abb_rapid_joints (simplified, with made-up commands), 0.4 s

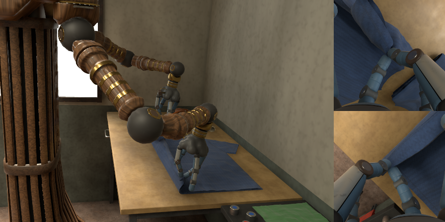R joints 63 59 -103 106 69 -98 48, 519 -279 884, -28 0 -96, 96 1 -28, 0, tips 0 -9 180, 116 0 177, 0 10 179, -115 0 177. L joints 56 69 -98 114 79 -98 61, 529 224 986, -23 0 -97, -97 0 23, 0, tips 0 9 180, 116 0 177, 0 -9 180, -116 0 177. Torso joints 455. Base. Camera 141 -1437 1484, 23 94 -26, 97 -22 7
T_ROB_R: MoveAbsJ [62.8,59.3,-102.8,106.3,68.9,-98.2,48.0], v10, fine, tool0;
T_ROB_R: g_MoveTo 0.0;
T_ROB_R: Set_thumb [0.0,-8.9,179.8];
T_ROB_R: Set_index [115.6,0.0,177.3];
T_ROB_R: Set_middle [0.3,9.9,179.3];
T_ROB_R: Set_ring [-115.4,0.0,177.1];
T_ROB_L: MoveAbsJ [56.0,69.4,-98.3,114.4,79.3,-97.6,60.6], v10, fine, tool0;
T_ROB_L: g_MoveTo 0.0;
T_ROB_L: Set_thumb [0.0,9.5,180.0];
T_ROB_L: Set_index [116.0,0.0,176.8];
T_ROB_L: Set_middle [-0.2,-8.8,179.8];
T_ROB_L: Set_ring [-116.0,0.0,176.8];
Set_torso [455.0];
Set_base [0.0,0.0,0.0];

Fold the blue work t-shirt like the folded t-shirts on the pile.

T_ROB_R: MoveAbsJ [60.3,59.4,-101.2,102.4,70.6,-99.0,46.4], v40, fine, tool0;
T_ROB_R: Set_thumb [0.0,24.7,155.0];
T_ROB_R: Set_index [115.6,0.0,176.5];
T_ROB_R: Set_middle [0.3,-33.4,141.4];
T_ROB_R: Set_ring [-115.2,0.0,177.2];
T_ROB_L: MoveAbsJ [52.0,69.7,-96.6,106.5,80.8,-97.7,56.6], v100, fine, tool0;
T_ROB_L: Set_thumb [0.0,-24.7,154.8];
T_ROB_L: Set_index [115.7,0.0,176.9];
T_ROB_L: Set_middle [-0.2,37.3,139.7];
T_ROB_L: Set_ring [-115.7,0.0,176.9];
